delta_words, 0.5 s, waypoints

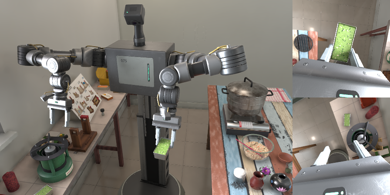R -456 632 973, -12 94 -32, -94 0 35, 76. L 50 632 784, -12 93 -35, -94 0 35, 51. Base. Camera 1794, -2 46 89, 100 4 0

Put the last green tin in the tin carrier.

R right 1 up 2 away 3 tipaway 0 L right 1 up 2 away 4 tipaway 0 close 4 B547500496
